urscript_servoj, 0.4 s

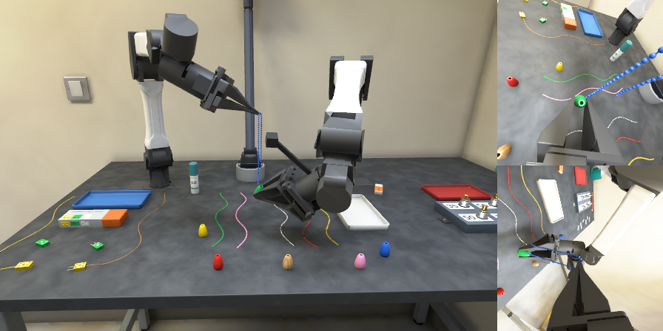R joints 27 2 91 37 46 50, 348 2 283, 19 87 -46, -8 48 87, 0. L joints 21 35 85 70 38 91, 367 11 109, -38 -70 -61, -92 34 18, 19. Camera 957 -23 378, -94 2 -33, 2 100 -1
servoj([0.4629, 0.0331, 1.5919, 0.6373, 0.8062, 0.8670]) # right
rq_move(255) # right
servoj([0.3624, 0.6128, 1.4769, 1.2271, 0.6679, 1.5818]) # left
rq_move(191) # left

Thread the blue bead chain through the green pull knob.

servoj([0.3761, 0.5957, 1.5138, 1.1903, 0.6672, 1.6040]) # left
rq_move(199) # left
